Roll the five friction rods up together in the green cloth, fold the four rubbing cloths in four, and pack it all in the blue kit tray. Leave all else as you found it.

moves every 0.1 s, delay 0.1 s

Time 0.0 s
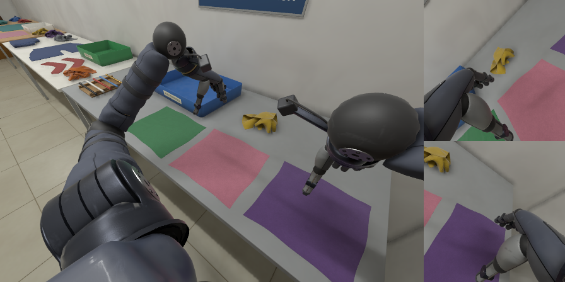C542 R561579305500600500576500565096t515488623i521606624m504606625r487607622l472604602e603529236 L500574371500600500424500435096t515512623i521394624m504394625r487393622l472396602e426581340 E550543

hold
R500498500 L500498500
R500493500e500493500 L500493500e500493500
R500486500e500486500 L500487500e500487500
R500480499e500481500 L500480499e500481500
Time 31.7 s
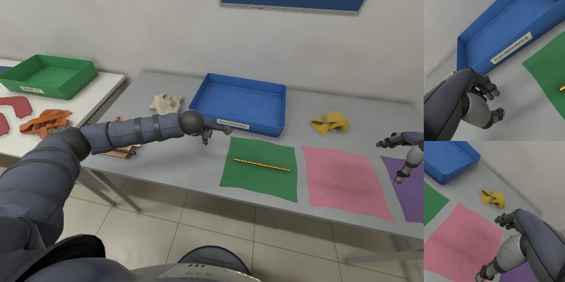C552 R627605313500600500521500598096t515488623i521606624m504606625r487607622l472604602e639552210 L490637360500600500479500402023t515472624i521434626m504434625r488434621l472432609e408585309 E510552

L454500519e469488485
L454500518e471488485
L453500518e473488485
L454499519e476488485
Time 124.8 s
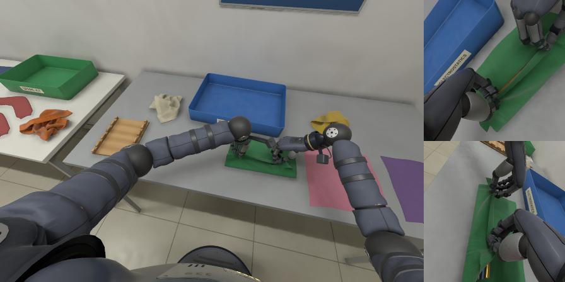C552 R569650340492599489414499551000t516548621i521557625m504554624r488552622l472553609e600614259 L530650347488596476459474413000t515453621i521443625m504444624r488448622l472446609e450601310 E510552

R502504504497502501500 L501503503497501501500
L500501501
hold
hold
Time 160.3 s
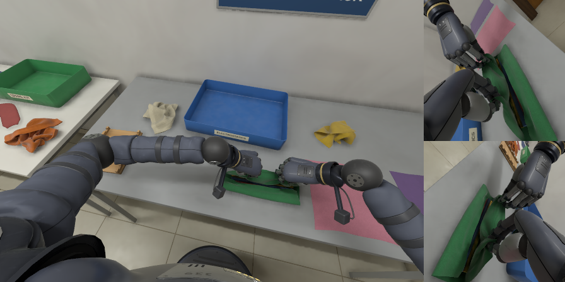C552 R564638312508595530405498531000t515544622i521556625m504556625r487551622l472553609e621604225 L531638319505595531401502511000t514455622i521442625m504441626r488447621l473445609e425595311 E510552

hold
hold
R502500501t502509497i500492497 L500500501
R502501501t501502500i500497499m500499499r500504500l500504500 L500500502
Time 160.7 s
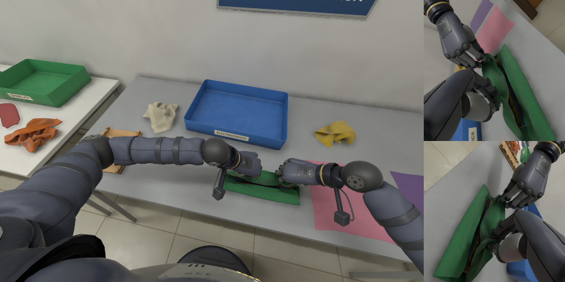C552 R564638312508595530405498531000t515544622i521556625m504556625r487551622l472553609e621604225 L531638319505595531401502511000t514455622i521442625m504441626r488447621l473445609e425595311 E510552

R503501502t500494502i500502500m500502500r500507500l500506500 L500501502
R503501502t500490502i500504500m500504500r500508500l500507500 L500501502
R503500502t500488501i500506500m500504499r500507500l500507500 L500500502
Rt500494500i500504500m500503499r500504500l500505500 L500500502
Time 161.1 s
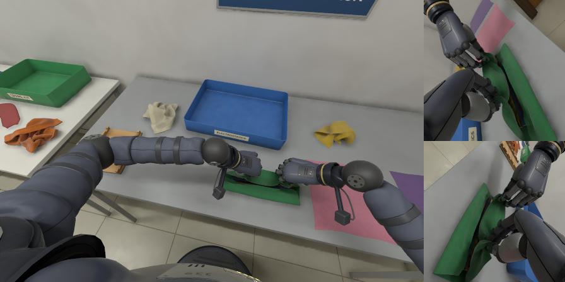C552 R566639313508595530405499531007t515536624i521559625m504560625r487559622l472559609e621604225 L531639320505595531401502511000t515455622i521442625m504444625r488447621l473445609e425594312 E510552

R501500501t500495500i500505500m500504500r500505500l500506500 L500500502
R502500501t500496500m500504500r500505500l500505500
R502500501t500495500i500505500m500505500r500505500l500505500 L501500502
R502500501t500496500r500504500l500504500
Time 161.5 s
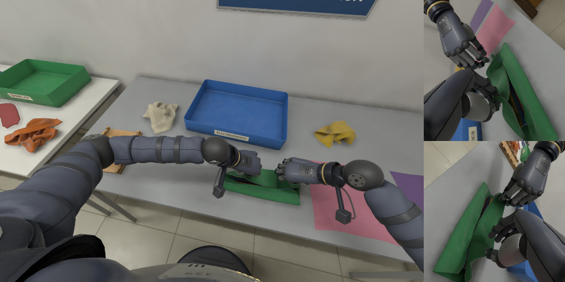C552 R566639314508595530405498531020t515530624i521564625m504565625r487565622l472567609e622604225 L531639321505595531401502511000t515455622i521442625m504444625r488447621l473445609e425594312 E510552

R501500501t500496500i500504500m500504500r500504500l500505500 L501500501
R501500501t500497500l500503500 L500500501
R501501501
hold
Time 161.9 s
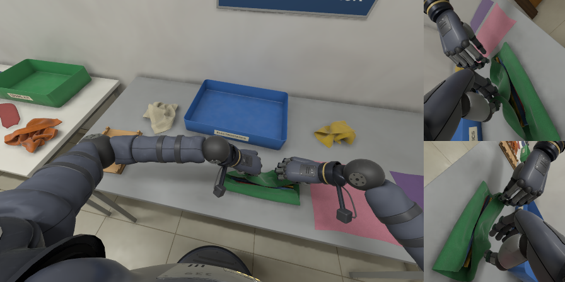C552 R567639314508595530405498531029t515525624i521569625m504569625r487570622l472571609e622604226 L531639321505595531401502511000t515455622i521442625m504444625r488447621l473445609e425594312 E510552

hold
hold
R503494499498504501500t500497500i500503500m500503500r500503500l500503500
R506488498496509502500t500495500i500505500m500504500r500504500l500505500
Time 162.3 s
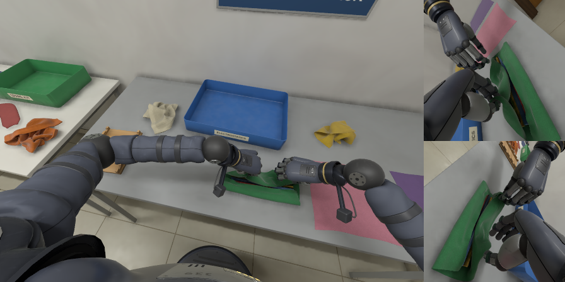C552 R568638314508596528406498533031t515524624i521570625m504570625r487571622l472572609e622603226 L531639321505595531401502511000t515455622i521442625m504444625r488447621l473445609e425594312 E510552

R508485497494512503500t500492500i500507500m500507500r500507500l500508500
R508484497493515504500t500496500i500504500m500504500r500504500l500504500
R506487499493516504500t500493500i500507500m500507500r500507500l500506500 L500500500
R502492499494517504500t500496500i500504500m500504500r500504500l500503500
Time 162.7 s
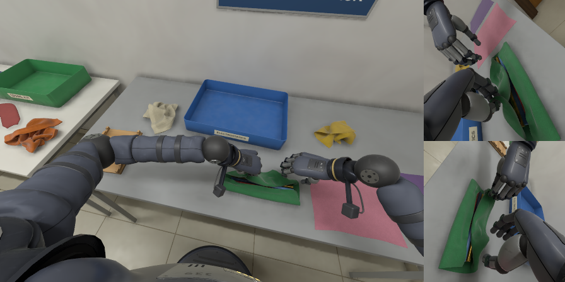C552 R571632313508598517415498552045t515517624i521577625m504577625r487578622l472580609e623601225 L531639321505595531401502511000t515455622i521442625m504444625r488447621l473445609e425594312 E510552

R499495499496517504500t500493500i500507500m500507500r500507500l501504500
R498496499497517503500t500497500i500503500m500503500r500503500l500503500
R497496499497518503500t500493500i500506500m500506500r500506500l501504500
R496497500497518504500t500497500i500503500m500503500r500503500l500504500e490512498
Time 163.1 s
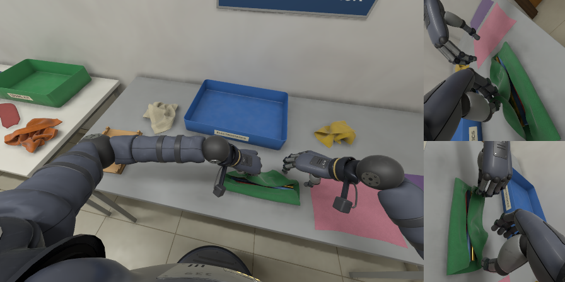C552 R570630312506599510432497573058t515511624i521583625m504583625r487584622l473585609e622604224 L531639321505595531401502511000t515455622i521442625m504444625r488447621l473445609e425594312 E510552

R495498500498517504500t500493500i500506500m500506500r500506500l500507499
R494498500498517503500t501497500i500503500m500503500r500503500l500504499
R494498500497518503500t501493500i500506500m500506500r500506500l500505498
R494499501497518504500t500497500i500503500m500503500r500503500l500502499
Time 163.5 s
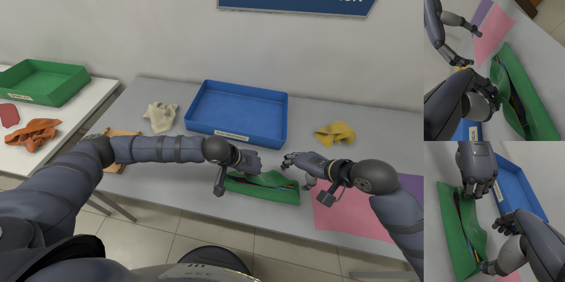C552 R568629312502600505454497589070t515504624i521589625m504589625r487590622l473591608e617609225 L531639321505595531401502511000t515455622i521442625m504444625r488447621l473445609e425594312 E510552

R493499501498518503500t500494500i500506500m500506500r500506500l500505498
R492500501498518502500t500497500i500503500m501503500r500503500l500503499
R490502501499517501500t500494500i500506500m501506500r500506500l500505498
R488504502499517500500t500497500i500503500m500503500r500503500l500502499
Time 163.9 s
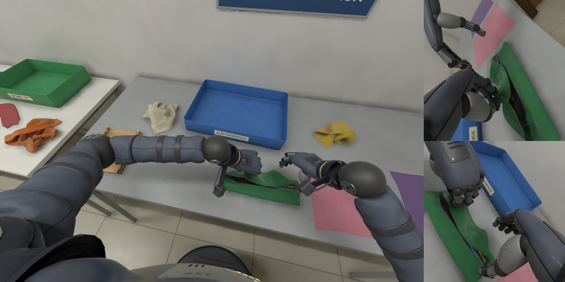C552 R564630312499600502479498598082t515498624i522596625m504595625r487596622l472597606e610616227 L531639321505595531401502511000t515455622i521442625m504444625r488447621l473445609e425594312 E510552

R486504502500518500500t500494500i499506500m500506500r500506500l500504498
R485505503500518500500t500497500i499503500m500504500r500504500
R483508503500518499500t500494499i500505499m500506500r500506500l500505498
R483508503500517499500t500497499
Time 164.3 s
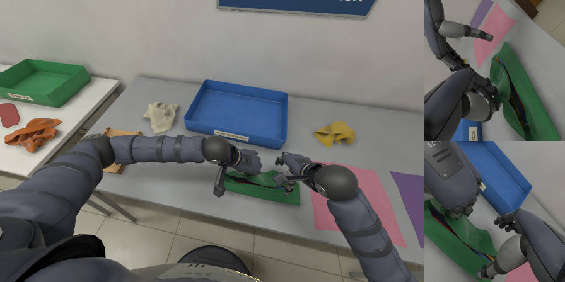C552 R558632313500600502506498600094t515493624i521601625m504601625r487602622l472602604e598624231 L531639321505595531401502511000t515455622i521442625m504444625r488447621l473445609e425594312 E510552

R486506503500513500500t500496499i500504499m500504500r500504499l500502499
R491504502500509500500i500502500
R496502501
R499501500500501500500
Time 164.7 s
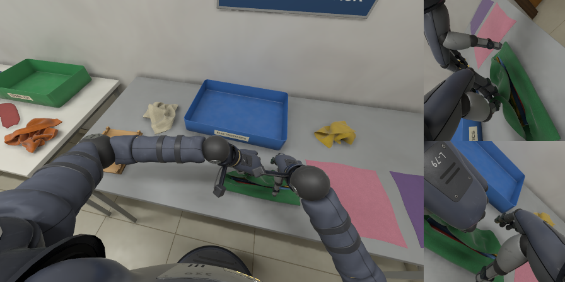C552 R554634314500600502521498598096t515489623i521605624m504605625r487606621l472603603e591627234 L531639321505595531401502511000t515455622i521442625m504444625r488447621l473445609e426594312 E510552

hold
hold
R498505500
R496510501m500501500l500501499
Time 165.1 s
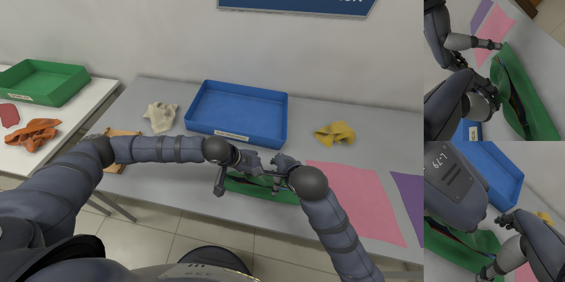C552 R553635314500600502521498598096t515488623i521604625m504605625r487606621l472603603e590627233 L531639321505595531401502511000t515455622i521442625m504444625r488447621l473445609e425594312 E510552

R495515501499500500500
R495518502t500499500i500502499r501501500
R495520502499500500500
R496520501
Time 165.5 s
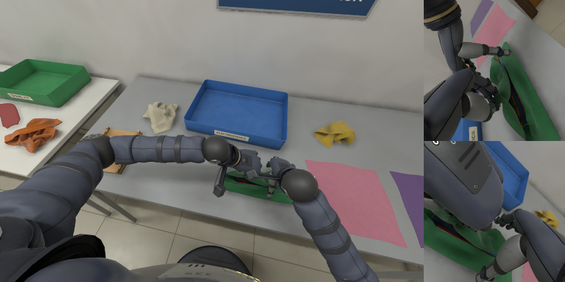C552 R551642315500600500521500598096t515488623i521603625m504606625r488607621l473601604e589628231 L531639321505595531401502511000t515455622i521442625m504444625r488447621l473445609e425594312 E510552

R498520500i500503499
R499521500
R500521500
R500520500
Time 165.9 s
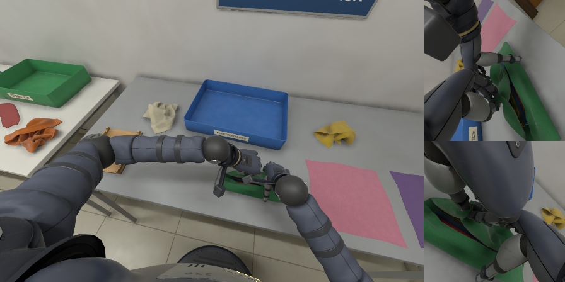C552 R550652315500600500521500598096t515487623i521604625m504606625r488607621l473601604e588629227 L531639321505595531401502511000t515455622i521442625m504444625r488447621l473445609e425594312 E510552

R500515499
R500510499
hold
R500501500
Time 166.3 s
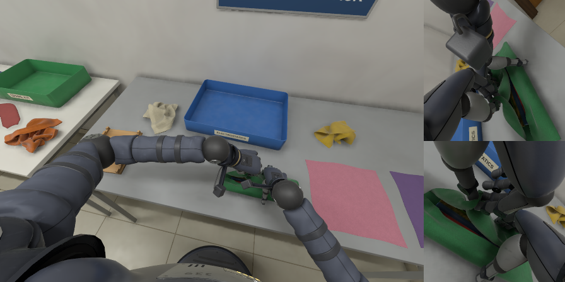C552 R550656315500600500521500598096t515487623i521605625m504606625r488607621l473601604e588629225 L531639321505595531401502511000t515455622i521442625m504444625r488447621l473445609e425594312 E510552

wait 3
R500500501
R500501501
hold
Rt500503501i500498501m500499500r500492500l499498501
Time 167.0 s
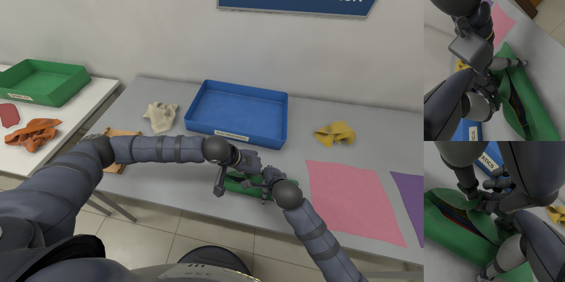C552 R550657315500600500521500598096t515487623i521605625m504606625r488607621l473601604e588629225 L531639321505595531401502511000t515455622i521442625m504444625r488447621l473445609e425594312 E510552

R500500500t500510503i500495502m500497501
Rt500501500i500499500m500499500r500496500l499500500
Rt500508502i500495501m500496500r500497500l499500500
Rt500501500i500501500m500498500r499500500l500503499
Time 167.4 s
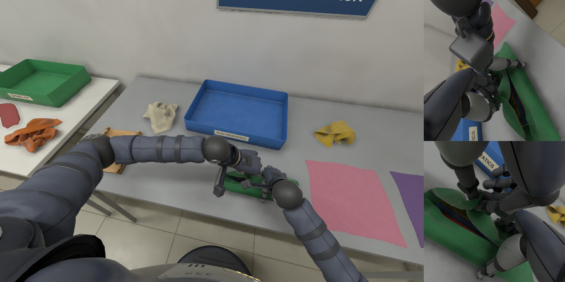C552 R550657315500600500521500598092t515493625i521598627m504603625r488600621l472597606e588629225 L531639321505595531401502511000t515455622i521442625m504444625r488447621l473445609e425594312 E510552

R500501500t500504501i500504499m500499500r500499500l500502499
Rt500512502i500501500m500498500
R500500500t501523502i500492502m500495501
Rt501524501i500489503m500494501
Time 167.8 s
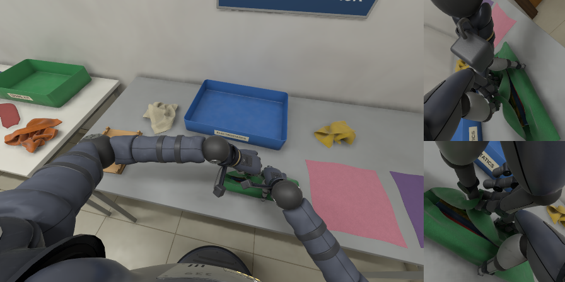C552 R550657315500600500521500598077t515506627i521596627m504600626r488599621l472599605e588629225 L531639321505595531401502511000t515455622i521442625m504444625r488447621l473445609e425594312 E510552

R500500500t501518499i500491501m500495500r500499500
R500501500t500509499r500498500l500499501
Rt500505499i500497500r500497500l500498501
Rt500500499i500499499m500501500r500497500l500497501
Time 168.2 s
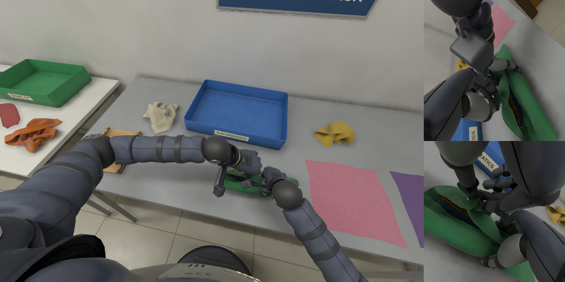C552 R550657316500600501521499598065t515513627i521592628m504595626r488597621l472597606e588629225 L531639321505595531401502511000t515455622i521442625m504444625r488447621l473445609e425594312 E510552

Rt500497499i500501499m500502500
Ri500501499m500501500r499498500
R500501500t500497499i500502498r499498500l499501500
Rt500495500i500504498
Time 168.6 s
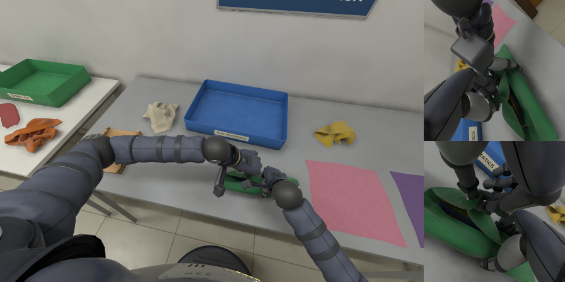C552 R550657316500600501521499598069t515510626i521592628m504596626r487594621l473592608e588629225 L531639321505595531401502511000t515455622i521442625m504444625r488447621l473445609e425594312 E510552

Rt500495500r500498501l500501500
Ri500502499
R500501500t500496499r501500500l500501500
Rt500495499i500503499r500499500l499500500
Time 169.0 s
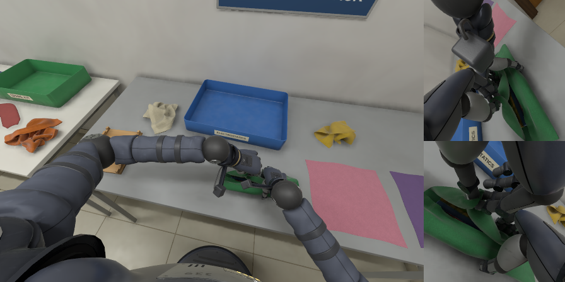C552 R550657316500600501521499598075t515505625i521594626m504596626r487593622l472594608e588629225 L531639321505595531401502511000t515455622i521442625m504444625r488447621l473445609e425594312 E510552

Rt500503500i500499500m500498500l500499500
Rt500498500i500498500m500497500r500501500l500502499
Rt501505500i500497500m500498499r500499500l500501500
Rt501512500i500494501m500497500
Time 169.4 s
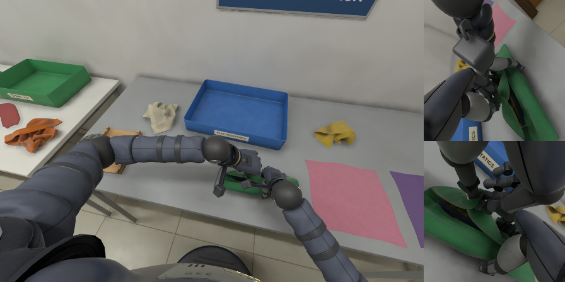C552 R550657316500600501521499598075t515504625i521593626m504594625r488593622l473592608e588629225 L531639321505595531401502511000t515455622i521442625m504444625r488447621l473445609e425594312 E510552

Rt500498500i500501500m500499500r500497500l499500500
Rt500507500i500495500m500495500r500495500l500497501
R500501501t500493499i500499499m500497500r500501500l500501500
Rt500497499i500498499m500496500r500499500l501500500
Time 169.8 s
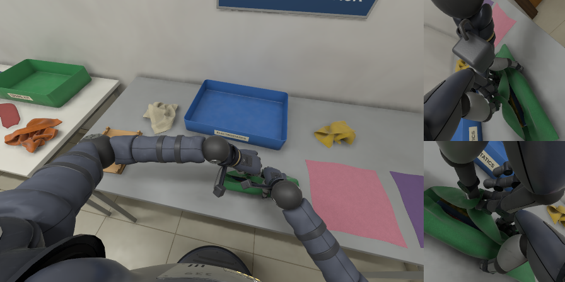C552 R550657316500600500521500598067t515508625i521589626m504591625r488589622l472591609e588629225 L531639321505595531401502511000t515455622i521442625m504444625r488447621l473445609e425594312 E510552

Rt500501500r500496500l500496501
Rt500512500i500495501m500496500l500495501
Rt500499500i500499500m500499500r500501500l500502500
Rt500501500i500497500m500499500r500496500l499500499
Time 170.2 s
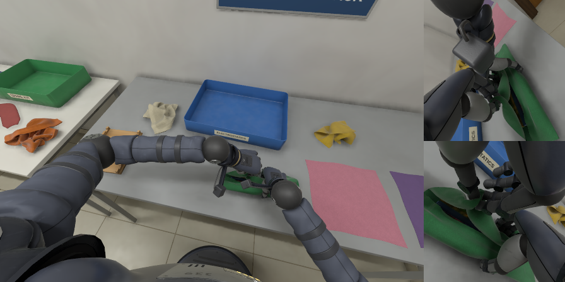C552 R550657316500600500521500598065t515508625i521588626m504588625r487588622l473585610e588629225 L531639321505595531401502511000t515455622i521442625m504444625r488447621l473445609e425594312 E510552

Rt500509499i500494500m500497500r500495500l499499499
Rt501518499i500490500m500495500l499498499
R500501500i500490500m500495500r500495500
Rt501524497i500486499m500493499l500500498
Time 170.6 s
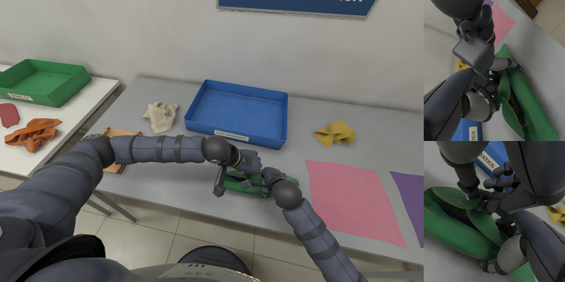C552 R550657316500600501521499598063t515509625i521586625m504587625r487586622l472583610e588629225 L531639321505595531401502511000t515455622i521442625m504444625r488447621l473445609e425594312 E510552

hold
Rt501527496i500485499m500492499r500497500
R501501502i500485499r500497500
R501501503t501517496i500486498m500491500r500497500l500493500
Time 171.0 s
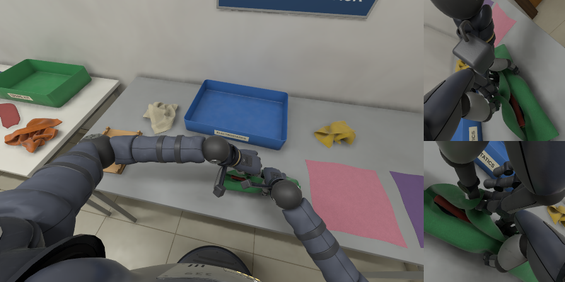C552 R551657316500600500521500598033t516530622i521576625m504580624r487583622l473583609e588629225 L531639321505595531401502511000t515455622i521442625m504444625r488447621l473445609e425594312 E510552

R501501503t500505499i500491499m500492500r500498500l500490500
Rt500501500m500495500r500498500l500493500
R501501502t500495501i500499500m500500501r500499500l500499500
R501501503t499490502i500503501m500502501r500496500l500502500
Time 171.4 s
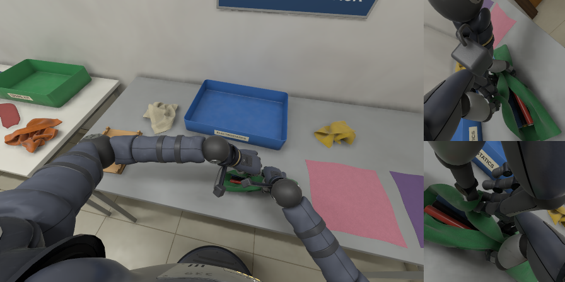C552 R551658317500600500521500598028t516529622i521571624m504573624r487580622l472575609e588629226 L531639321505595531401502511000t515455622i521442625m504444625r488447621l473445609e425594312 E510552

R501500503t499489502i500505501m500503501r500496500l500503500
R500500503t499493501i500502501m500501501r500495500l500501500
R500501503t500496501l500499500
R501502502t500504500i500498500r500493500l500494500
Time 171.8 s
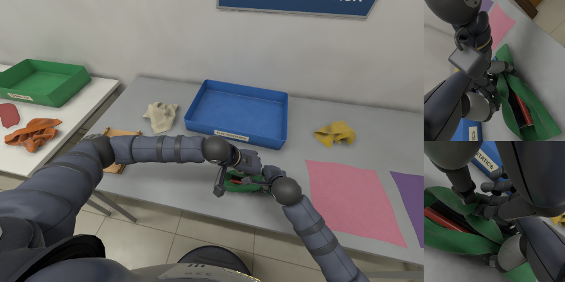C552 R551657318500600500521500598039t515519624i521573625m504574625r487575622l472577609e587629227 L531639321505595531401502511000t515455622i521442625m504444625r488447621l473445609e425594312 E510552

R501502502t501515498i500494499m500498500
R501502502t502525494i500489498m500495499
Rt502526492i500488497m500493498r500497500l500497500
Rt501514496i500491498m500495499r500496500l500497500
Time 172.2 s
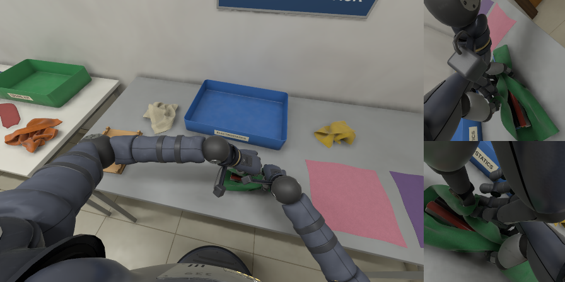C552 R551657319500600500521500598025t515530623i521570625m504570624r487570622l472571609e587629228 L531639321505595531401502511000t515455622i521442625m504444625r488447621l473445609e425594312 E510552

R500501500t501508498i499494499m500498500l500497500
Rt501504499i499495499r500496499
R500501500t500503500i500496500m500499500r500495499l500498500
Rt500501500i500497500
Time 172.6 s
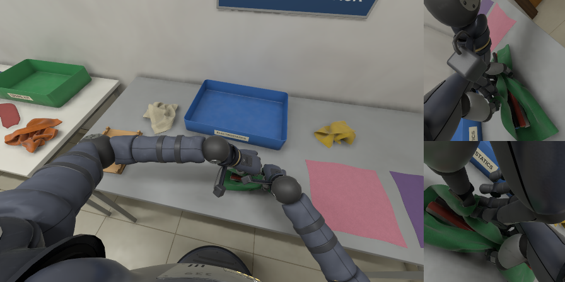C552 R551657319500600500521500598026t515528623i521569625m504570625r487569622l472568609e587629228 L531639321505595531401502511000t515455622i521442625m504444625r488447621l473445609e425594312 E510552

Rt500501500i500498500
Rt500501500l500499500
Rt500501500i500499500
Rt500501500m500500501
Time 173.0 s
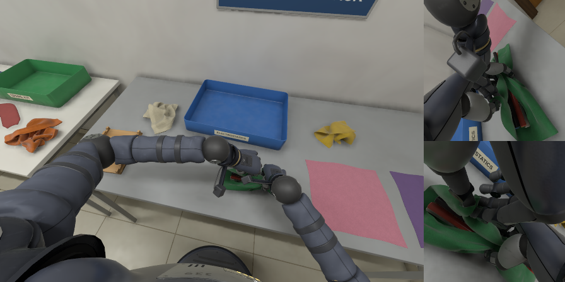C552 R551657319500600501521499598027t515527624i521569625m504569625r487567622l472567609e587629228 L531639321505595531401502511000t515455622i521442625m504444625r488447621l473445609e425594312 E510552

Rt500501500
hold
Rt500501500m500501500
R500500499t500499500i500501500r500501500l500503500
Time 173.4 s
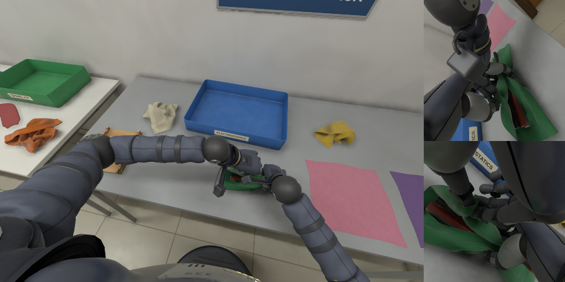C552 R551657319500600501521499598027t515526624i521568625m504569625r487566622l472566609e587629228 L531639321505595531401502511000t515455622i521442625m504444625r488447621l473445609e425594312 E510552

Rt500495500i500504500m500504500r500506500l500508500
R500499500t500494500i500505500m500504500r500507500l500509500
Rt500493500i500506500m500506500r500508500l500508500
R500498500t500494500i500506500m500505500r500506499l500506500
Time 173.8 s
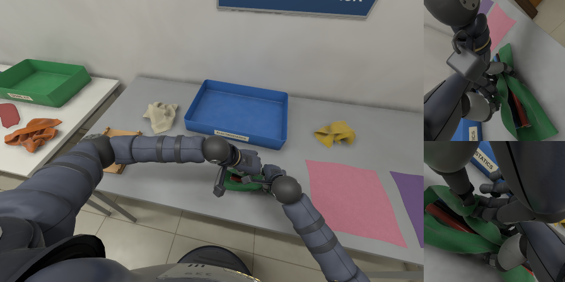C552 R551657319500600500521500598039t515520624i521574625m504574625r487574622l472576609e587629228 L531639321505595531401502511000t515455622i521442625m504444625r488447621l473445609e425594312 E510552

R500498500t500494500i500505500m500505500r500505499l500505500
R500498499i500504500m500504500r500504500l500504500
Rt500496500i500504500m500504500r500504500l500505500
R500499499l500503500
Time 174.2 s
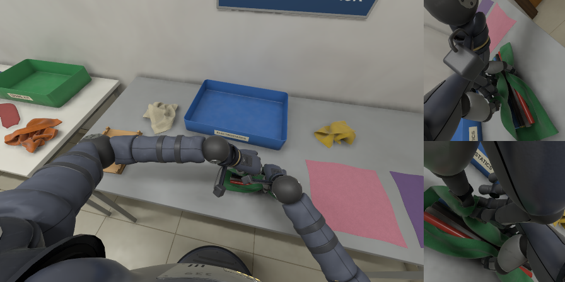C552 R551657319500600500521500598051t515514624i521580625m504580625r487580622l472582609e587629228 L531639321505595531401502511000t515455622i521442625m504444625r488447621l473445609e425594312 E510552

R499499499t500497500i500503500m500503500r501504500l500504500
R499500498l500502500
Rt500498500i500502500m500502500r500502500
R500500499
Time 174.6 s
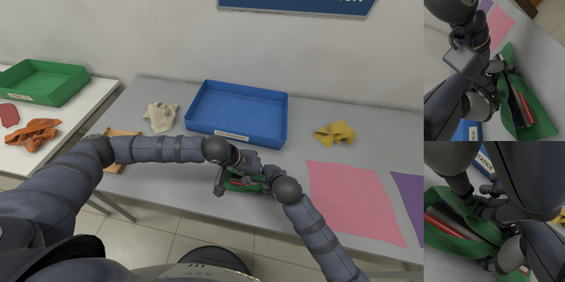C552 R551656318500600500521500598057t515511624i521583625m504583625r488584622l472586609e587629227 L531639321505595531401502511000t515455622i521442625m504444625r488447621l473445609e425594312 E510552

hold
hold
hold
R501495499t500499500r500501500l500501500
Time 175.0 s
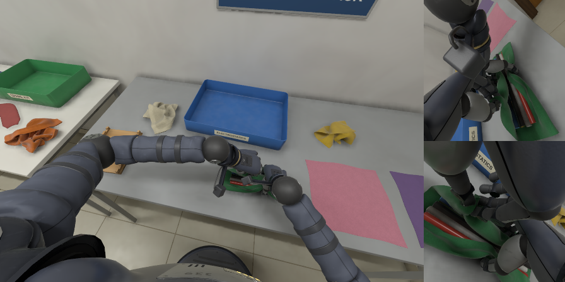C552 R551656318500600500521500598058t515510624i521583625m504584625r487584621l472586609e587629227 L531639321505595531401502511000t515455622i521442625m504444625r488447621l473445609e425594312 E510552

R501489499t500498500i500502500m500502500r500502500l500502500 L500500501
R502484498 L501500504
R502482498 L501500506499500500500
R505482497 L502499511495501500500
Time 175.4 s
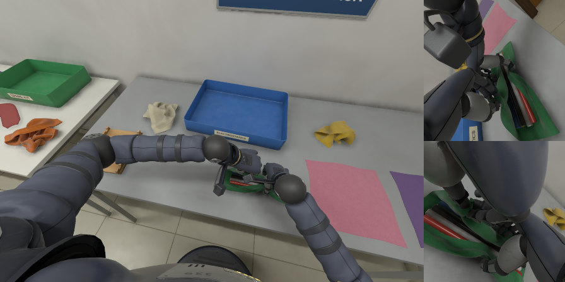C552 R552650317500600500521500598061t515509624i521585625m504585625r487586621l472588609e588628229 L531639323505595530401502511000t515455622i521442625m504444625r488447621l473445609e426594312 E510552

R506483495 L502500515492501501500
R507484494 L502500519492501501500
R507486493m500499500 L502500520492501501500
R506488492500498500500 L503502520492501501500e508490507
